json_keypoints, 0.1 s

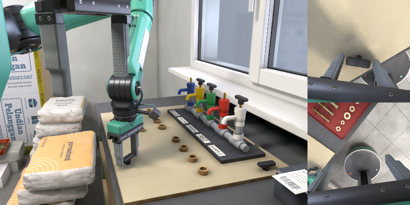R 558 -39 344, 0 0 -100, 0 -100 0, 110. L 396 294 34, 0 1 -100, -12 -99 -1, 62. Base. Camera 760 -305 403, -40 87 -28, 91 41 -2
{"right": {"points": [557.9, -38.3, 464.0, 557.6, 26.5, 343.9, 557.6, -103.5, 344.1]}, "left": {"points": [395.7, 293.0, 154.3, 390.7, 253.6, 33.9, 400.3, 334.7, 34.7]}, "base": [0.0, 0.0, 0.000]}

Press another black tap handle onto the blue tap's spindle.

{"right": {"points": [557.7, -38.2, 464.0, 557.3, 26.5, 343.8, 557.3, -103.5, 344.2]}, "left": {"points": [395.2, 294.1, 153.4, 392.9, 273.5, 33.4, 397.8, 314.9, 33.4]}, "base": [0.0, -0.1, 0.000]}
